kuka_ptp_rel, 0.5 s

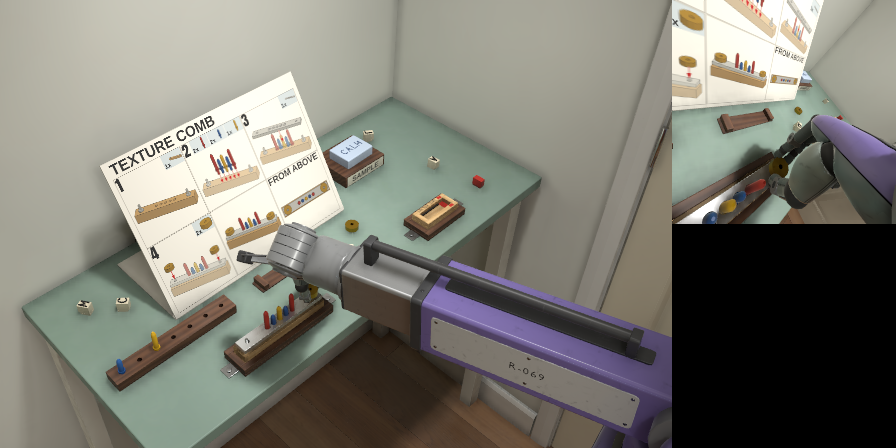R joints -5 86 91 -36 -77 80, 672 -52 63, 0 0 -100, 34 -94 0, 20, tips 14 28 122, 24 62 123, 6 63 123, -8 29 64, -17 31 56. Torso joints 664. Base. Camera 115 638 1030, 43 -60 -68, -81 -59 0

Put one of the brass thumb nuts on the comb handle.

PTP_REL {A1 2.51, A2 -0.37, A3 -35.2, A4 5.83, A5 13.80, A6 -21.70}
GRIP(22.5)
SET_thumb({thumb_x -3.0, thumb_y -10.9, thumb_z 1.3})
SET_index({index_x 1.0, index_y 6.9, index_z 1.0})
SET_middle({middle_x 0.1, middle_y 5.3, middle_z 1.2})
SET_ring({ring_x 0.3, ring_y 0.5, ring_z 1.8})
SET_little({little_x -1.5, little_y 0.0, little_z -0.8})
